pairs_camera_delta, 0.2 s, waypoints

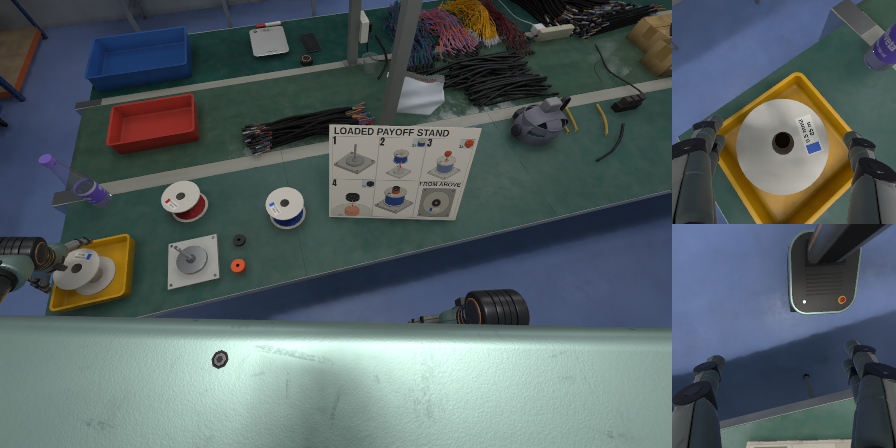R 253 245 659, 0 45 89, -100 -2 1, 126, tips 0 -75 146, 12 74 147, -12 74 147. L -735 108 770, -43 21 88, 44 -80 41, 126, tips 0 75 145, 12 -74 147, -12 -74 147. Base. Camera 842, 0 -45 -89

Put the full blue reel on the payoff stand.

R: position x=+0 y=+0 z=+0 | L: position x=+25 y=-14 z=-6 rotation rx=+0.0 ry=+1.6 rz=+3.1 thumb thumb_x=+0 thumb_y=+0 thumb_z=+0 index index_x=+0 index_y=+0 index_z=+0 middle middle_x=+0 middle_y=-1 middle_z=+0 | base forward=+0 left=+0 turn_left=+0.0
